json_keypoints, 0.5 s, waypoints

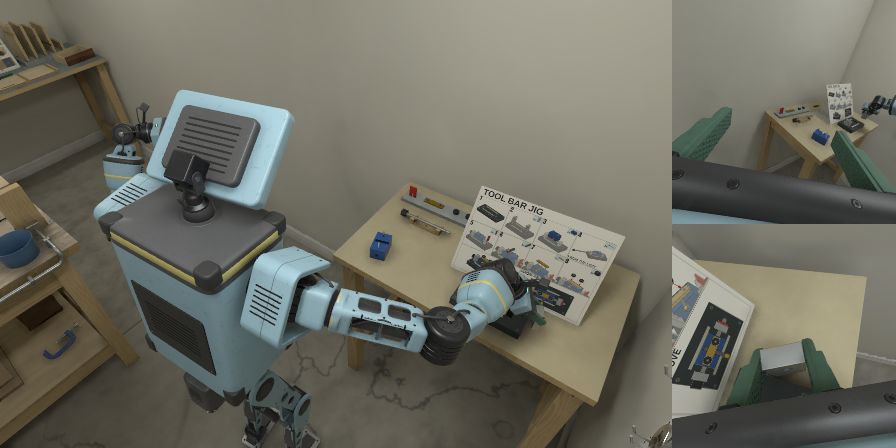R 457 -746 109, 24 -65 -72, -94 -34 0, 40. L 363 434 424, 68 -72 -9, -73 -69 -1, 110. Base. Camera -399 -657 1125, 60 41 -69, 53 -85 -5
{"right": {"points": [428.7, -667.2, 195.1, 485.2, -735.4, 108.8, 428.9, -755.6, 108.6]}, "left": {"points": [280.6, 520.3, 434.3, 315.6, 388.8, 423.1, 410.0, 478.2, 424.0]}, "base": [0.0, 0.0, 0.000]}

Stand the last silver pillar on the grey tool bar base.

{"right": {"points": [479.2, -607.1, 189.7, 502.5, -690.6, 103.1, 452.7, -689.7, 103.1]}, "left": {"points": [280.5, 520.5, 434.2, 315.4, 389.0, 423.0, 409.9, 478.3, 424.0]}}
